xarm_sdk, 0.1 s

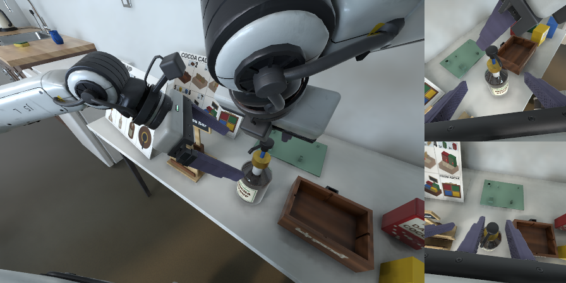R 416 -66 280, 59 -29 -76, -44 -90 0, 46. L 395 18 227, 23 -72 -66, -95 -30 0, 128. Camera 151 14 491, 70 12 -70, 17 -99 0
right.set_servo_cartesian([416.2, -66.3, 280.4, 179.8, -40.8, -25.8])
right.set_gripper_position(305)
left.set_servo_cartesian([395.4, 18.3, 227.2, -180.0, -48.9, -72.4])
left.set_gripper_position(847)

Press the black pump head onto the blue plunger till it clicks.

right.set_servo_cartesian([415.2, -89.5, 297.3, 179.7, -40.8, -25.9])
left.set_servo_cartesian([395.2, 18.4, 227.2, -180.0, -48.9, -72.4])
